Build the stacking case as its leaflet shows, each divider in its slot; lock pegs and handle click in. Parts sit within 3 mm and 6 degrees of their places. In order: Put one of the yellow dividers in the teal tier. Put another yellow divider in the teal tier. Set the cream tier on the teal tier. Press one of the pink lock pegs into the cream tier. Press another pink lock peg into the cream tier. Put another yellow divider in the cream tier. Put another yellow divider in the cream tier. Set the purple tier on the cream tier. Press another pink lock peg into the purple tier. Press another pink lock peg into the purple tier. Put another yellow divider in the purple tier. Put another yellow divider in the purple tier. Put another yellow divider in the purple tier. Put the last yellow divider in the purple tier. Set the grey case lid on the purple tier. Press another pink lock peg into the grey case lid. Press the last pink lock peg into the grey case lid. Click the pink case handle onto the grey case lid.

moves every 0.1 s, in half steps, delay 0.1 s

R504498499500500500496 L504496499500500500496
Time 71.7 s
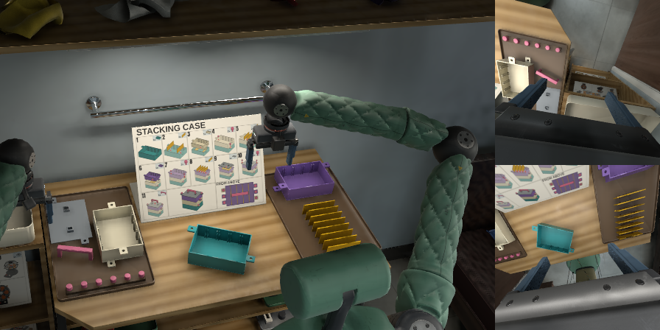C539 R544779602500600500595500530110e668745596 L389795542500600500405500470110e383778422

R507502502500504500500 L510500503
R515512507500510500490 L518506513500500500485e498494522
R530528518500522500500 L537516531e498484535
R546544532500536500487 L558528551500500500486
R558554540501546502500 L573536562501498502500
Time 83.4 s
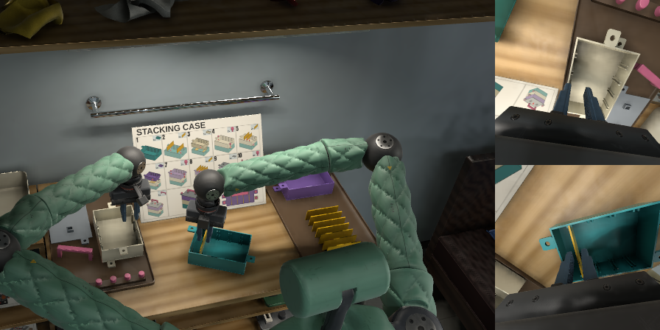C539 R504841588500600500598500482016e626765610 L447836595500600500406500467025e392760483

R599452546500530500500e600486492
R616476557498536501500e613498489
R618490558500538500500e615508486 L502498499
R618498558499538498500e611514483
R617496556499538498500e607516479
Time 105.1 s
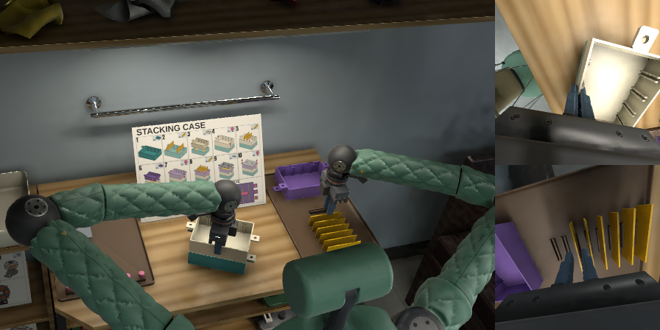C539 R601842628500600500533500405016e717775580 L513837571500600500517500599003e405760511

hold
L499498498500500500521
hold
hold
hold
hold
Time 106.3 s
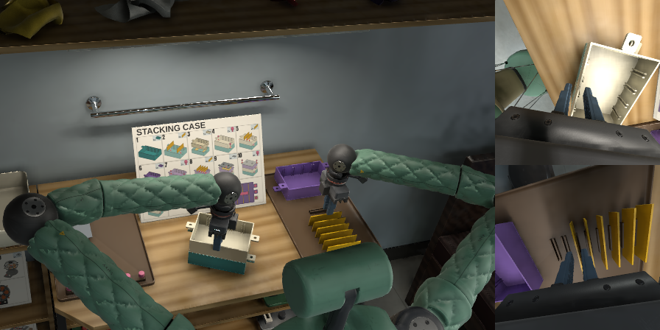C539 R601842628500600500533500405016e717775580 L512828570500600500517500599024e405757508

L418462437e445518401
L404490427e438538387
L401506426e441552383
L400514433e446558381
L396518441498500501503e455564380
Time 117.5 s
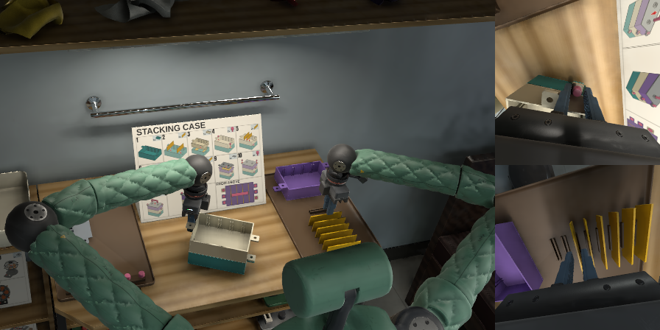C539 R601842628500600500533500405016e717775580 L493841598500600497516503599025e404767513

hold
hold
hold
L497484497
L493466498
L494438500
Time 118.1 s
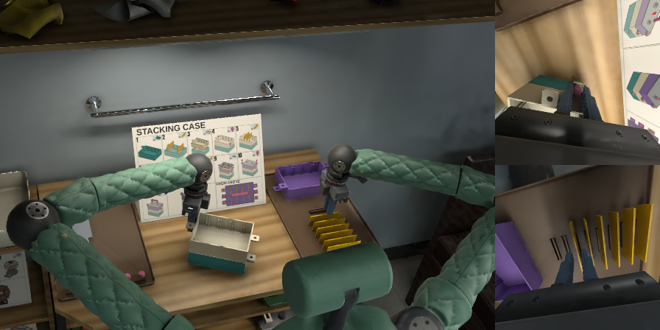C539 R601842628500600500533500405016e717775580 L493840598499600495516505599018e404766513

L491422493500500500503e505472490
L469442458e482482458
L445476422502500499500e456508423
L433508408504500499500e446528407
L433526408504500499504e447538405
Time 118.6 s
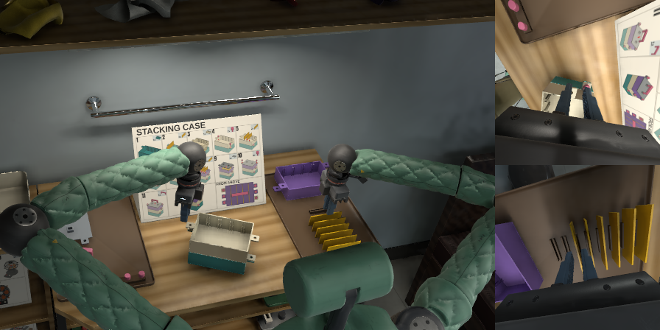C539 R601842628500600500533500405016e717775580 L486827590499600496516504599021e398762500

L434534405e450544401
L437534406503500501500e455546397
L440536416e464546405
L448538426502500499503
L461540442
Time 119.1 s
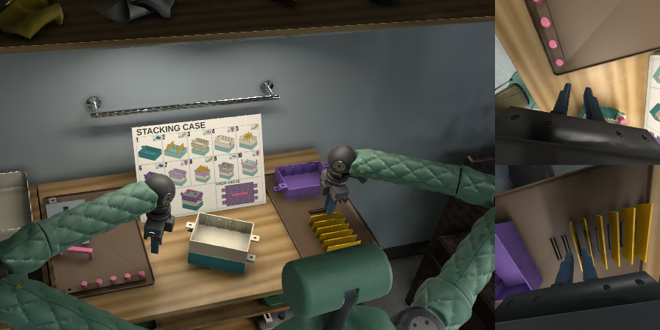C539 R601842628500600500533500405016e717775580 L468836565500600500516500599025e385773471

L472538461
L486530480
L497520493
L501510497
hold
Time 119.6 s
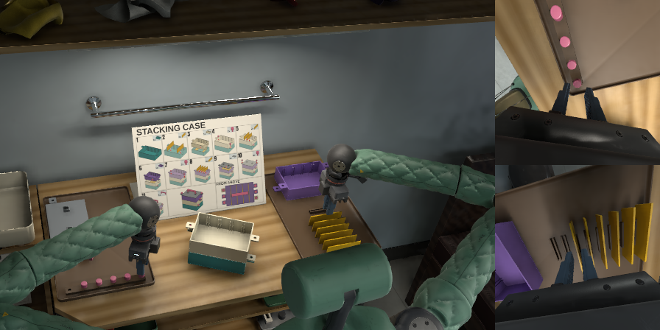C539 R600842628500600500533500405016e717775580 L461846556500600500516500599028e381782459

hold
L501496497
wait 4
L502498499
hold
L502496499
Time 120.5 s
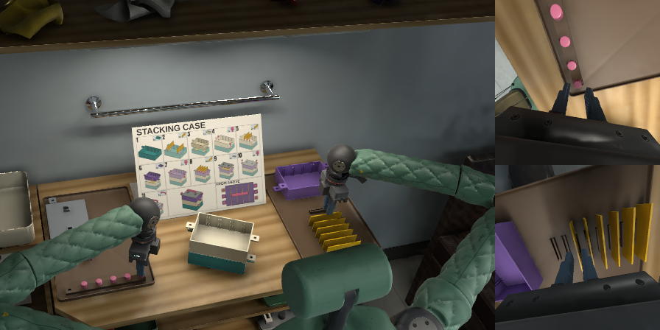C539 R600842628500600500533500405016e717775580 L461846556500600500516500599028e381781459

hold
hold
hold
L501512497
L501526497
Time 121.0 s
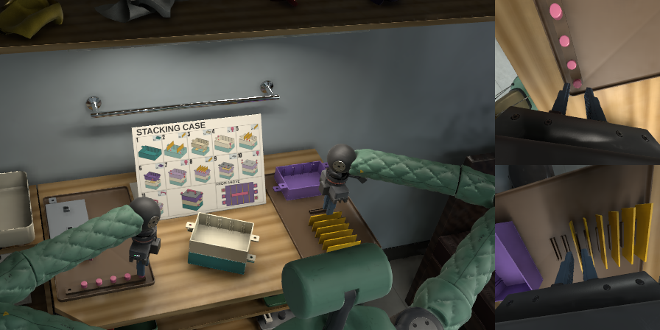C539 R601842628500600500533500405016e717775580 L462846556500600500516500599028e381781459

L501526497
L501518497e502498512
Le501496508
hold
L499498498
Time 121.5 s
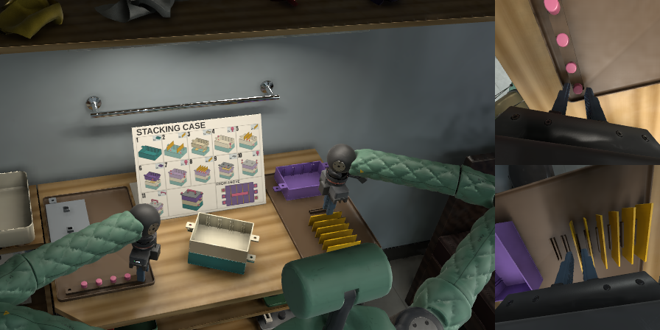C539 R600842628500600500533500405016e717775580 L462852556500600500516500599028e381782460

L499498498500500500472
hold
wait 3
L502498499
hold
hold
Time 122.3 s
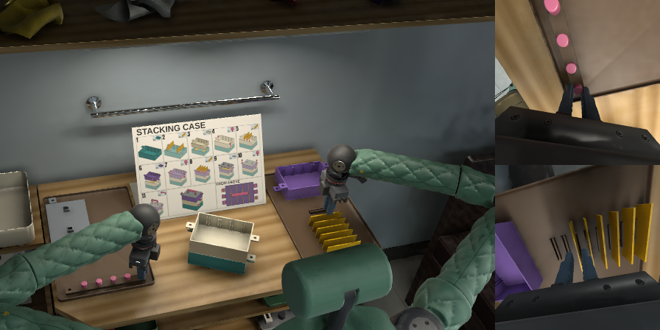C539 R601842628500600500533500405016e717775580 L462852556500600500516500599015e381783460

L501480497
L504460499
L520432503
L544412509e514454544
L578416515e524438574
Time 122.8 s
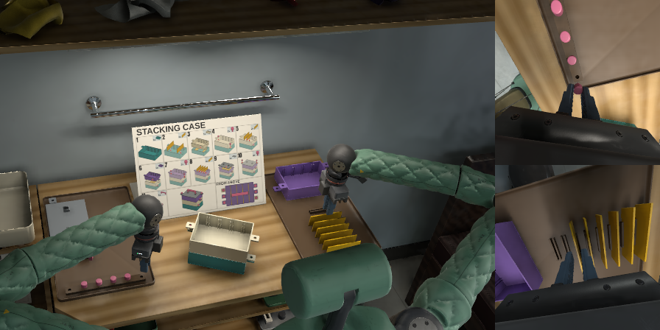C539 R600842628500600500533500405016e717775580 L464841557500600500516500599015e382780460

L607432522e535436602
L621450525e544438616
L625460525e552440619
L624466523e560446618
L626464523502502499500e569448619
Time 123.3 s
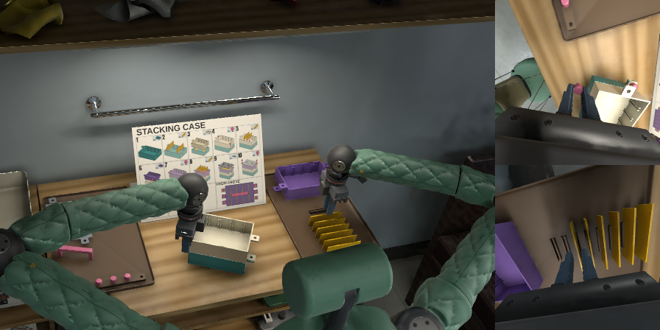C539 R601842628500600500533500405016e717775580 L494826563500600500516500599015e392762485

L624464523e575450613
L623468524e582452608
L625478525e588460608
L618494524e588474603
L587530516e566500584
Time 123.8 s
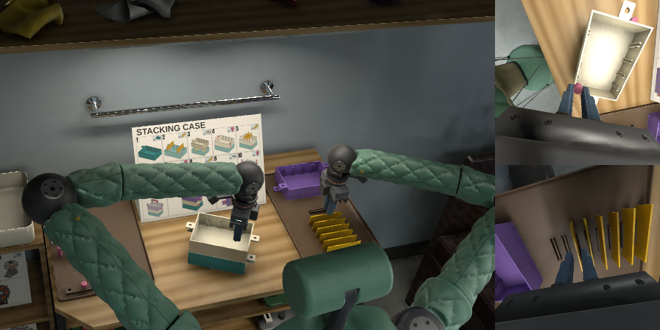C539 R601842628500600500533500405016e717775580 L529819570499600500517500599015e414747515

L555560509e542524565
L520566503e518536542
L502558499e506534528
L499540496
L499522496
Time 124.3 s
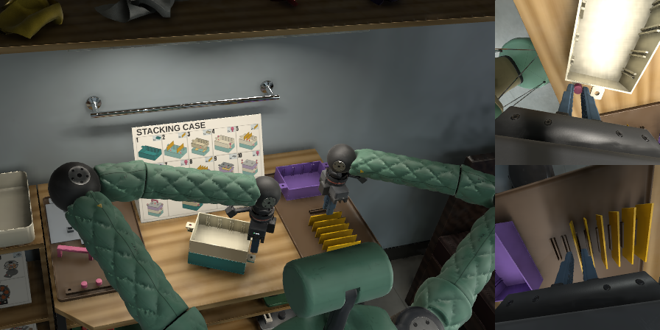C539 R600842628500600500533500405016e717775580 L540834572500600500517500599015e424750530

L499508498
hold
L499498498
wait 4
L497498497
hold
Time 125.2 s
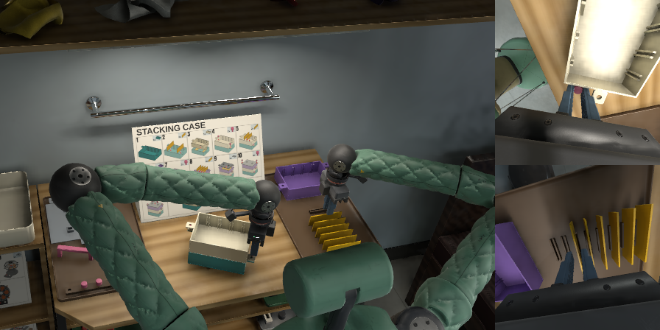C539 R601842628500600500533500405016e717775580 L540836572500600500517500599015e425751531

hold
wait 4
L499500496
L499504496500498500500
L499506496
L499506498
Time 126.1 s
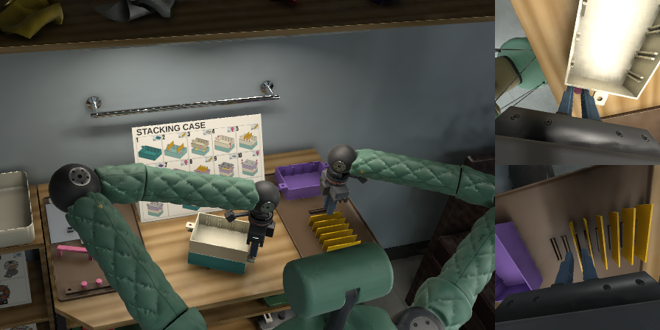C539 R601842628500600500533500405016e717775580 L539837572500600500516500599015e424752531

L499506498
L499506498
hold
hold
L499500498
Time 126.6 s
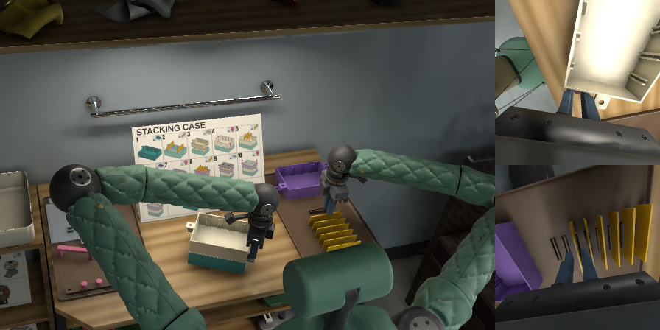C539 R601842628500600500533500405016e717775580 L539839572500600500516500599015e424753532

hold
hold
L499508498
L499514496
L499516498
L499516498
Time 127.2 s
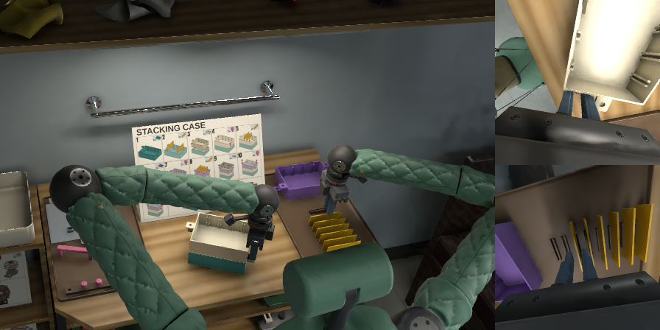C539 R601842628500600500533500405016e717775580 L540840572500600500516500599015e424754532

L499516498
hold
L497510497
L497508497
L497502497
L497498497e503500503
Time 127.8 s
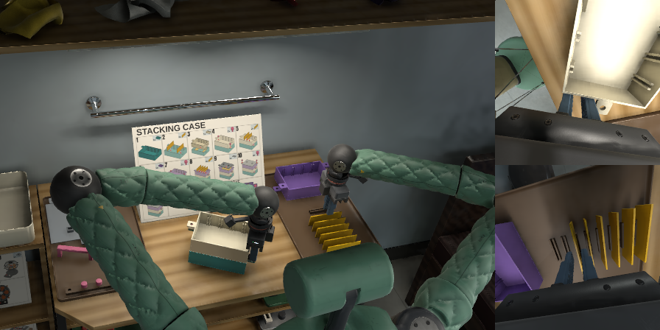C539 R601842628500600500533500405016e717775580 L540841572500600500516500599015e424755533

L497496497
hold
hold
R499506496
R499518496500502500500
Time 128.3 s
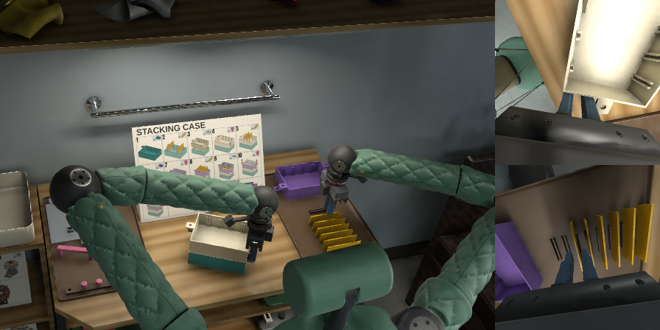C539 R601842628500600500533500405016e717775580 L539841572500600500516500599015e424754532

R499528498
R497530499 L501498497500500500508
R497524497 L501498497502500499500
R499512498500500500484 L499500498506500498510
R499502498 L499500498507500497503
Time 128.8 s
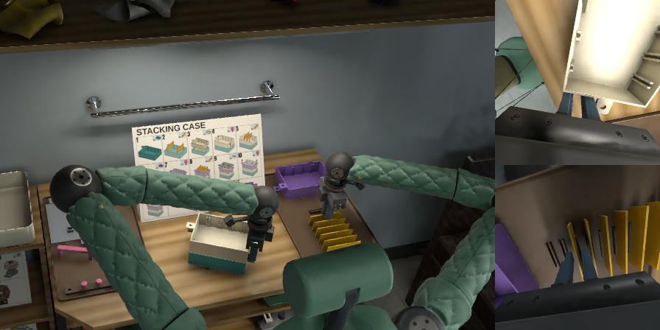C539 R600849628500600500532500405016e717778581 L540841572500600501516499599015e424754532

L499500498506500500500
hold
R499498498
hold
hold
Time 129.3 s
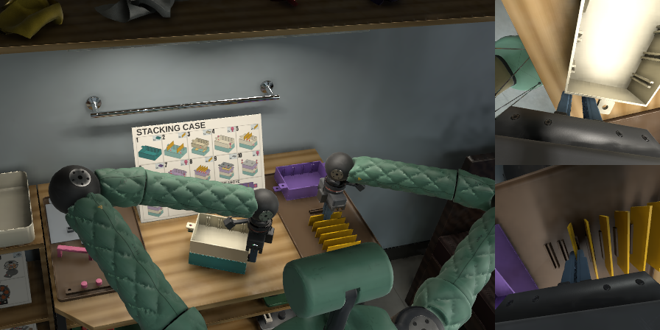C539 R601850628500600500532500405002e717778581 L540842572500600505516495599018e424754532

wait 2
R499482498 L501482497
R496460495502498499500e493484503 L502464495
R484432480502494499500e486470503 L496434491
R467414463500488500500e479464508 L484414485
R442420438500478500500e464464518 L446428469
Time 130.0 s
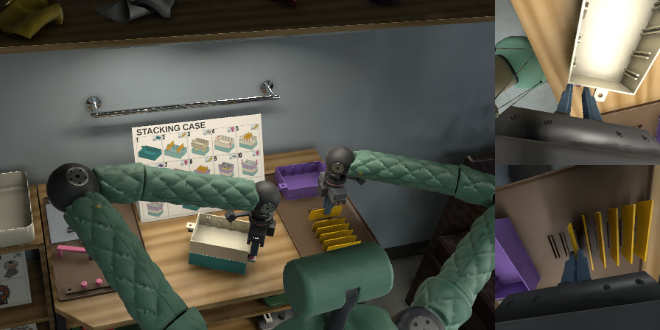C539 R598840626500600500535500406002e716774580 L539832571500600505516495599018e423750529

R423440420500468500500e449464530 L407458458500500500503e425510411
R410458410499464498500e437466537 L385486451497500499500e412530398
R407466413497464499500e428468540 L385498451e418538396
R405472418498464501500e416470545 L389506455e424546396
R401472426499462503500e406470544 L389506456499500503500e429552392
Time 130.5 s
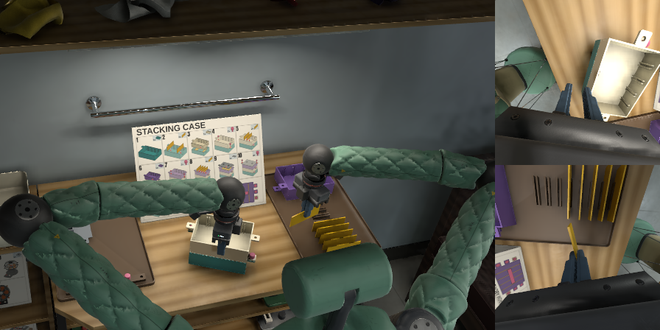C539 R576827604501600500562500421002e702763587 L513824560501600504516496599021e404752503

R391472432500460500500e387466547 L381506457e432558382
R384472441500460500500e378470546 L381508462498500501500e442560381
R380470455498460501500e374476541 L382508466498500501500e452560385
R380470466498460501500e373484537 L382506470496500501504e460560389
R381472479501460502500e371490532 L381504474e470560394
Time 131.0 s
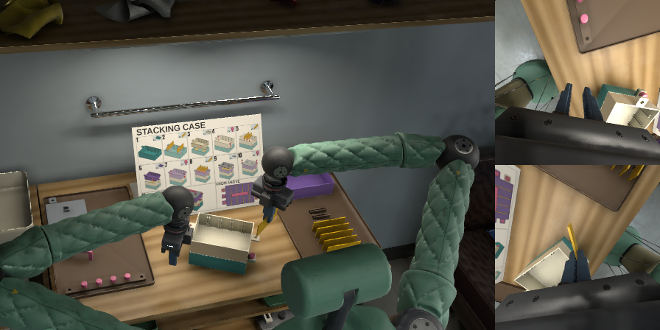C539 R545819589501600500587499450002e673753598 L480827550501600503516497599021e386767469

R382476487501462502500e373496527 L383504478e477560400
R392490492501466502500e384506522 L381506481e485556409
R410506494501472502500e400516519 L381506485499500503500
R437526496501480502500e425524516 L380508488
R463538499501488502500e452528514 L383514491499500503500
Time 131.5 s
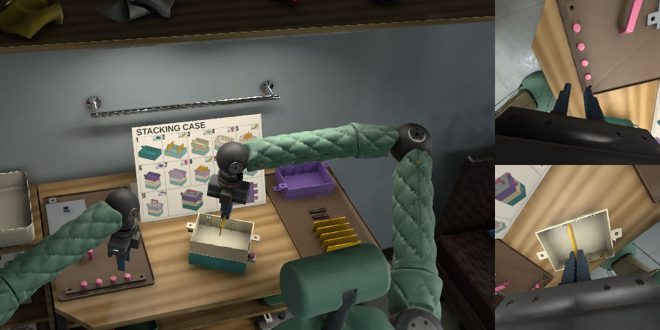C539 R515818586501600500598500480002e641752605 L447829545501600501516499599025e380783440

R487532501501494502500e474524510 L397530492
R499520498 L414546494499500503503
R502508499 L440552495
R502500499500500500500 L467552498
L489538498
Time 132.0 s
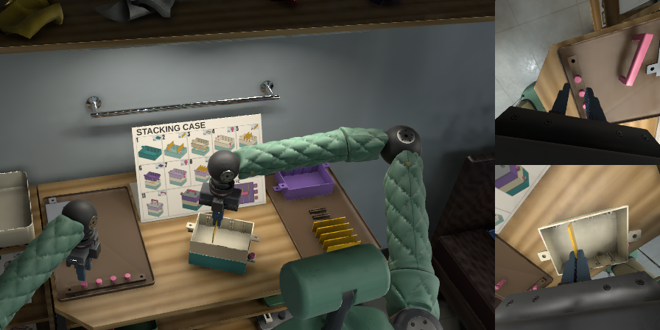C539 R511824586500600500599500484002e635755607 L423841543501600500516500599028e380795425

L497524499
L502510499
hold
hold
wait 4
R504498500 L504494500
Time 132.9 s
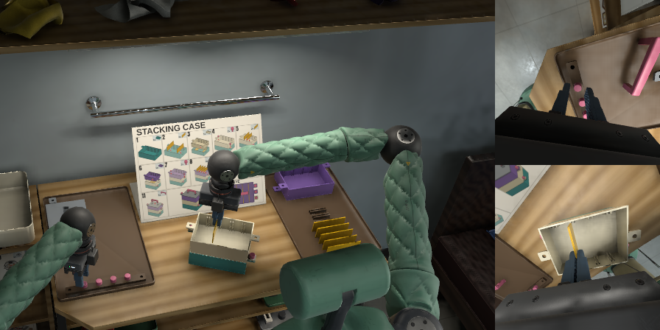C539 R511824586500600500599500484002e635755607 L422846543500600500516500599028e380796423

L507494502
L504496500
R504496499
hold
hold
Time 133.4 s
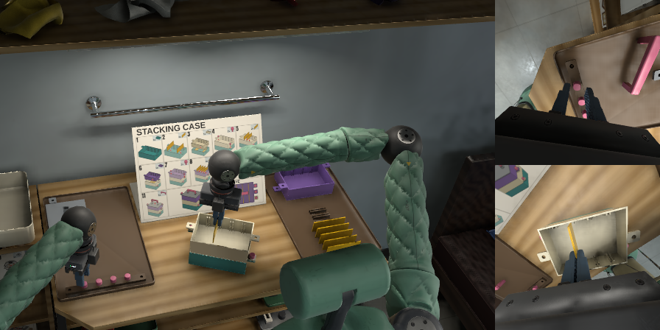C539 R512824586500600500599500484002e636756607 L422846543500600500516500599028e380796424

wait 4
R503500497500498500500
R503502497
R504504499
R502504499
R502506499
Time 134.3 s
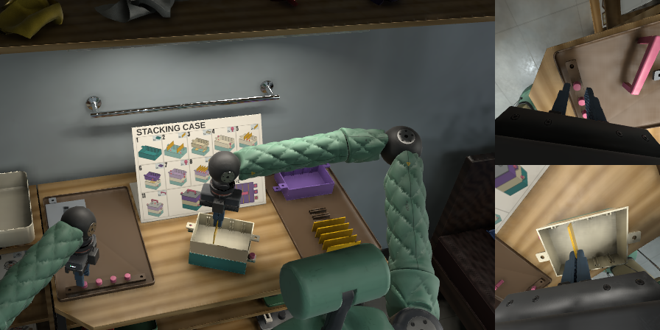C539 R512825586500600500599500485002e636756607 L422846543500600500516500599028e380796424

R502506499
R504506499
R504506499
R502506499
R501504497
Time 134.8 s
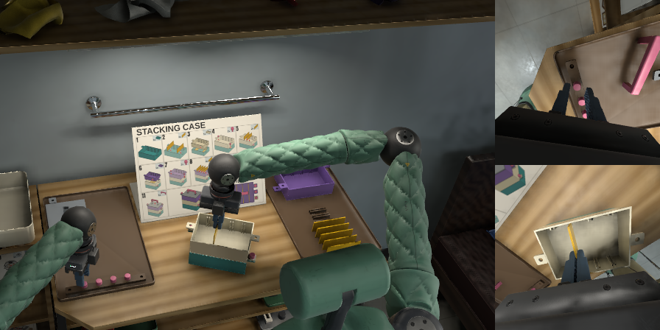C539 R512828586500600500599500485002e636758607 L422846543500600500516500599028e380796424

hold
hold
hold
R504508499
R504520499
R502530499
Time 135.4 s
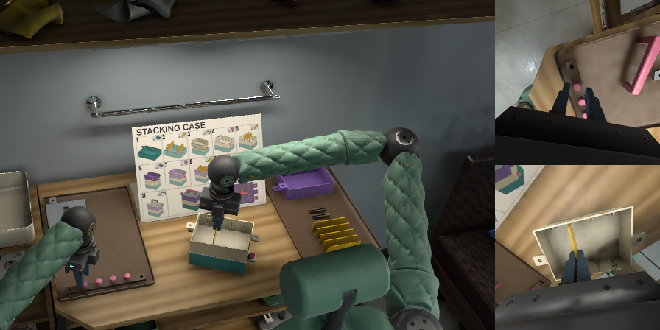C539 R512829586500600500599500485002e635758608 L422846543500600500516499599028e380796424

R502530499
R502522499e489514506
R502512499500500500514e491508504
R503504497
hold
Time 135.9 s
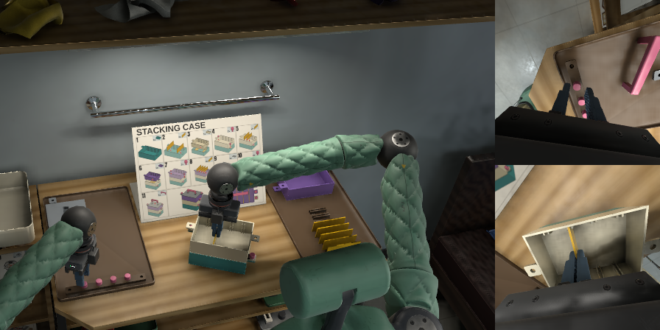C539 R512836586500600500599500485002e635761609 L422846543500600500516500599028e380796424

hold
hold
hold
R502482499
R504464500
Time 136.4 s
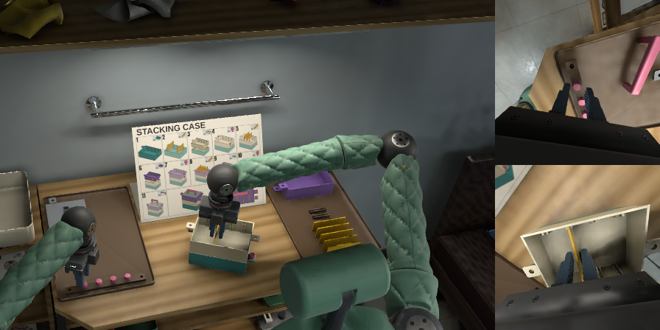C539 R512837586500600500599500485016e635761609 L422846543500600500516500599028e380796424

R514436503500504500500
R530418510500510500500e527468487
R564434523501520502500e563474485
R597462536500532500500e595490485
R613488543500538500500e606506486
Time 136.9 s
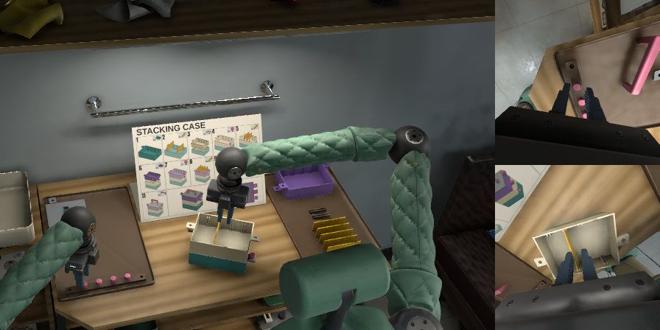C539 R519822589500600500597500476016e644754605 L422846543500600501516499599028e380796424

R616504546500540500500e609514482
R615512544500540500500e607520479
R614514542499538498500e603520474
R613514543499538498500e600524471
R613512543500538500500e597528468
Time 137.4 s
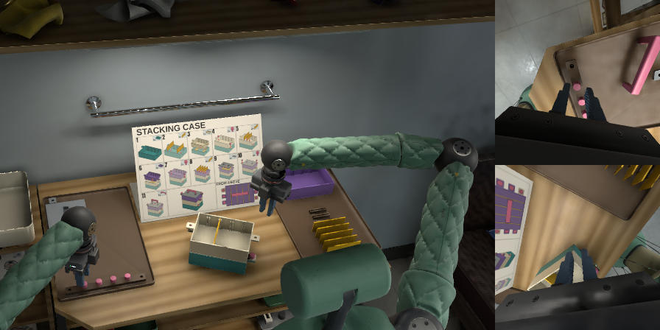C539 R550823601500600500582500443016e677757598 L422846543500600500516499599028e380796424

R615512544500538500500e595528462
R614514542500540500500e591530459
R612516541500538500500e584534457
R613518543501538497500e582536456
R603528540501534497500e569538461
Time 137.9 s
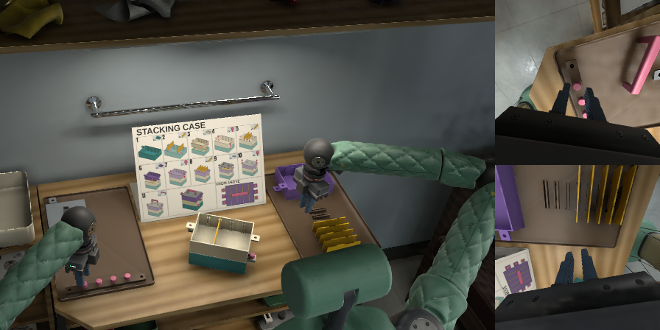C539 R582827613499600500555500417016e705765586 L422846543500600501516499599028e380796424

R586538534500530500500e554534467
R565548525500522500500e536532478
R539548513502512499500e517532494
R517536506502506499500e503520503
R507522502
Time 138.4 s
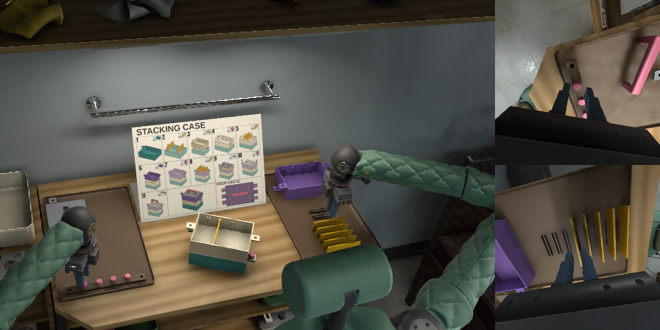C539 R602839621500600500534500406016e720775577 L422846543500600501516499599028e380796424

R504510499
R503502497500500500500
hold
hold
hold
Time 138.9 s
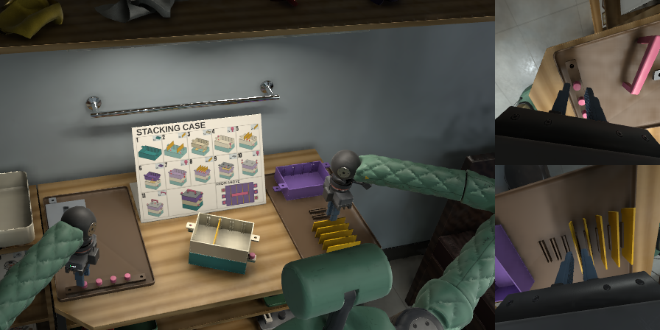C539 R603842621500600500532500405016e721776577 L422846543500600500516500599028e380796424

hold
R502508499
R502518499
R502528499
R502530499
R502522499
